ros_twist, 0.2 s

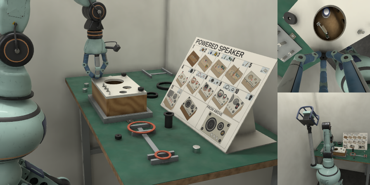R 264 48 111, 0 0 -100, -91 -40 0, 16, tips 0 -16 146, 13 8 145, -15 7 146. Base. Camera -30 -1246 481, 33 89 -32, 94 -34 0

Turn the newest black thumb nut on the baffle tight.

twist: {linear: {x: 0.000, y: 0.000, z: 0.005}, angular: {x: 0.00, y: 0.00, z: 0.00}}
gripper: {position: 0.001}
thumb: {thumb_x: 0.000, thumb_y: -0.021, thumb_z: 0.013}
index: {index_x: 0.031, index_y: 0.016, index_z: 0.019}
middle: {middle_x: -0.029, middle_y: 0.018, middle_z: 0.021}
cmd_vel: {linear: {x: 0.000, y: 0.000}, angular: {z: 0.00}}
